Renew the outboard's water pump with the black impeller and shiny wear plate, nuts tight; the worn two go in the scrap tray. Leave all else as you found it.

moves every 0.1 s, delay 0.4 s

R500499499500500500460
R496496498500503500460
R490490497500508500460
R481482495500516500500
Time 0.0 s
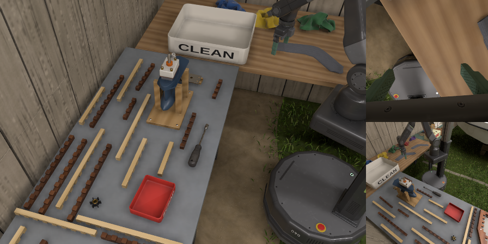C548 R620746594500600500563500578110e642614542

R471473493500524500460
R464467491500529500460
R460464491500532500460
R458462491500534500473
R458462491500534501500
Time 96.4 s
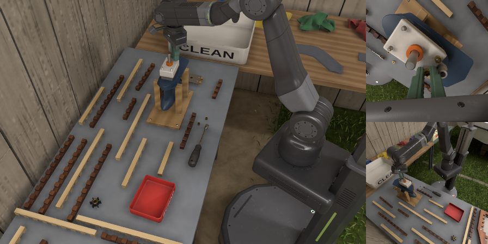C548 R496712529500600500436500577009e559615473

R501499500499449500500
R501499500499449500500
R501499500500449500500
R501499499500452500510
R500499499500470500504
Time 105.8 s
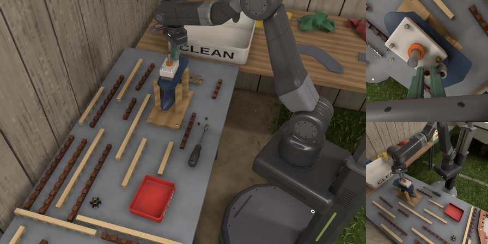C548 R496712529500600500431500572009e559615473

R501499499500446500500
R501498499500450500500
R501497499500469500500
R501496499
hold
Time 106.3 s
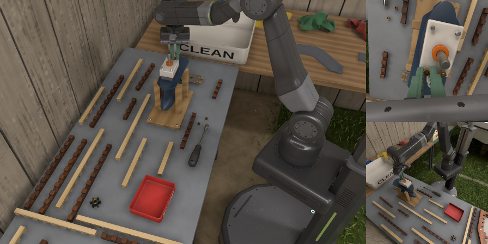C548 R496712529500600500403500477009e559615473

hold
R500499500500500500500
hold
R501499499
R501497499
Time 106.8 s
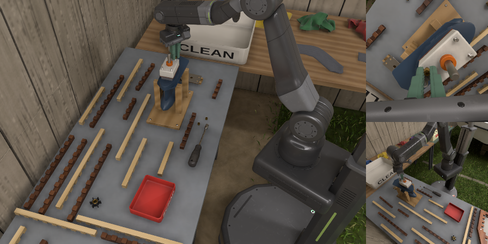C548 R496711529500600500418500443009e559615472

R501494500
R501490500
R501486499
R501479499500503500500
R501474497500505500500
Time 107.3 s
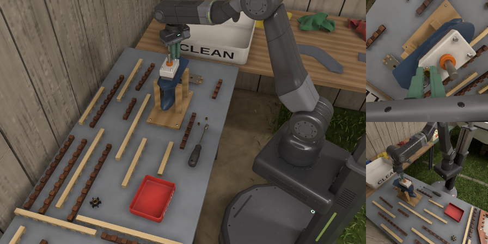C548 R496710529500600500418500443009e559615472

R502474488500507500500
R503478477500508500500
R503493464500509500500
R504509454500511500500
R504521449500512500500
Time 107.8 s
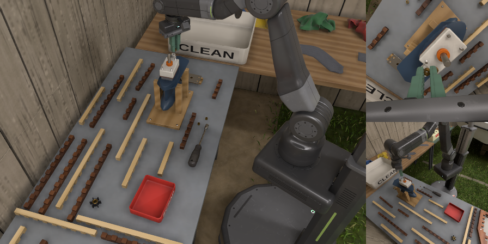C548 R496698527500600500414500449009e563612469

R504528448499512500500
R504532448499513500500
R505533448500513500500
R505534449500513500500
R504536450500513500500
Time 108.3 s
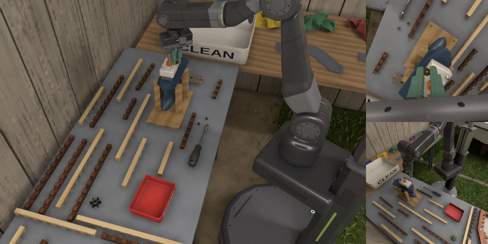C548 R498703505500600500406500466009e569607460

R504539453499513500500
R504542456499513501500
R504545460500513501500
R503548465500513500500
R502553474499513500500
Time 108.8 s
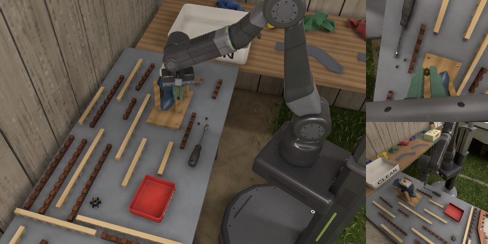C548 R500725474501600500400501493009e566607448

R502556483499513500500
R502551491500512501500
R502543496500509501500
R501534499
R501527500500501500500
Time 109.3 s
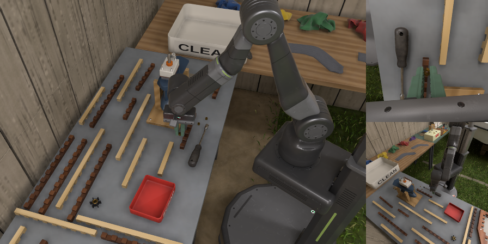C548 R501750458500600500401501516009e553614443

R501519500
R501513500
R501508500
R501504501500500500515
R501501501
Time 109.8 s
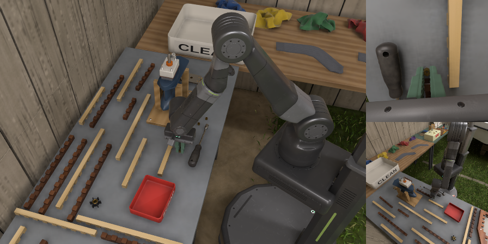C548 R501771456500600500404500526009e536627441

hold
hold
hold
hold
hold
